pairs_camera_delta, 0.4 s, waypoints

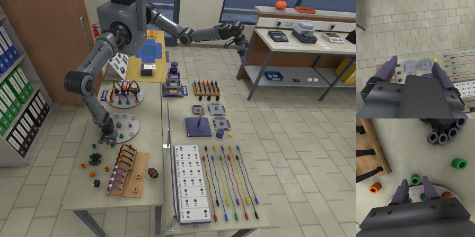R -452 166 1292, -9 68 73, -99 -12 -1, 39. L 437 -395 1259, 42 66 62, -21 74 -64, 94. Base. Camera 1133, 8 -68 -73

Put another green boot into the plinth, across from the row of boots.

R: position x=-1 y=+14 z=+15 | L: position x=+0 y=+0 z=+0 | base forward=+0 left=+0 turn_left=+0.0
